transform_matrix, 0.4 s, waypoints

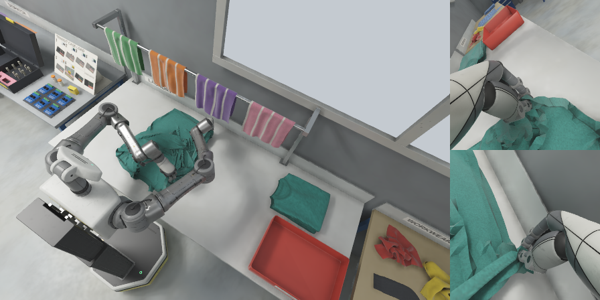R 861 -125 89, 14 -16 -98, 86 51 4, 0, tips 19 52 131, 23 64 136, 6 59 134, -11 56 131. L 409 -132 113, 1 -1 -100, 2 100 -1, 0, tips 19 -52 131, 26 -64 137, 6 -57 134, -11 -53 132. Base. Camera -33 -627 1461, 50 20 -84, 52 -85 11
right matrix: -0.492 0.859 0.139 0.861 0.846 0.510 -0.158 -0.125 -0.206 0.040 -0.978 0.089; gripper: 0.000; thumb: 0.019 0.052 0.131; index: 0.023 0.064 0.136; middle: 0.006 0.059 0.134; ring: -0.011 0.056 0.131
left matrix: -1.000 0.017 0.007 0.409 0.017 1.000 -0.006 -0.132 -0.007 -0.006 -1.000 0.113; gripper: 0.000; thumb: 0.019 -0.052 0.131; index: 0.026 -0.064 0.137; middle: 0.006 -0.057 0.134; ring: -0.011 -0.053 0.132
base: 0.000 0.000 0.000

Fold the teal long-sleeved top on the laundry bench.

right matrix: -0.588 0.786 0.191 0.860 0.757 0.618 -0.210 -0.095 -0.283 0.022 -0.959 0.087; thumb: 0.023 0.082 0.113; index: 0.021 0.038 0.124; middle: 0.006 0.049 0.129
left matrix: -0.999 0.051 0.002 0.409 0.051 0.999 0.000 -0.082 -0.002 0.000 -1.000 0.110; thumb: 0.023 -0.083 0.112; index: 0.021 -0.036 0.123; middle: 0.006 -0.047 0.129
